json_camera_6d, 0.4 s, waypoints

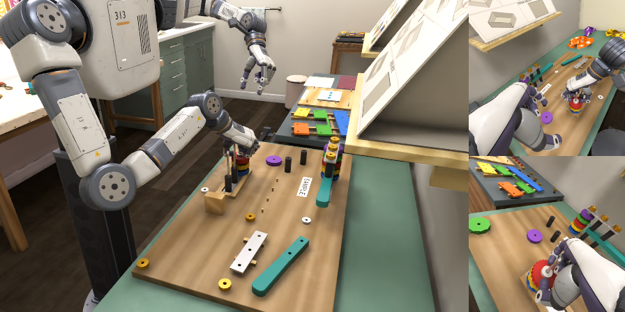R 19 2 1037, -3 76 65, 99 -8 13, 16, tips 17 25 107, 17 69 107, 7 43 71, -10 41 61, -22 40 55. L 55 -217 1088, -32 93 19, -63 -36 69, 42, tips 15 -8 124, 15 -86 126, 6 -43 74, -10 -40 66, -21 -39 60. Base. Camera 567, -1 -89 -46
{"right": {"position": [0.019, 0.002, 1.037], "rotation": [-0.153, -0.641, 0.752, 0.988, -0.079, 0.134], "gripper": 0.016, "thumb": [0.017, 0.025, 0.107], "index": [0.017, 0.069, 0.107], "middle": [0.007, 0.043, 0.071], "ring": [-0.010, 0.041, 0.061], "little": [-0.022, 0.040, 0.055]}, "left": {"position": [0.055, -0.217, 1.088], "rotation": [-0.708, -0.105, -0.699, -0.629, -0.356, 0.691], "gripper": 0.042, "thumb": [0.015, -0.008, 0.124], "index": [0.015, -0.086, 0.126], "middle": [0.006, -0.043, 0.074], "ring": [-0.010, -0.040, 0.066], "little": [-0.021, -0.039, 0.060]}, "base": [0.000, 0.000, 0.000]}

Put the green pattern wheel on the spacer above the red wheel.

{"right": {"position": [0.018, -0.041, 1.012], "rotation": [-0.152, -0.629, 0.762, 0.988, -0.077, 0.133], "gripper": 0.016, "thumb": [0.017, 0.025, 0.107], "index": [0.017, 0.068, 0.108], "middle": [0.007, 0.043, 0.073], "ring": [-0.010, 0.040, 0.065], "little": [-0.021, 0.039, 0.058]}, "left": {"position": [0.052, -0.235, 1.121], "rotation": [-0.704, -0.102, -0.703, -0.635, -0.353, 0.687], "gripper": 0.042, "thumb": [0.015, -0.008, 0.125], "index": [0.015, -0.086, 0.126], "middle": [0.006, -0.043, 0.074], "ring": [-0.010, -0.041, 0.066], "little": [-0.021, -0.039, 0.060]}, "base": [0.000, 0.001, 0.000]}
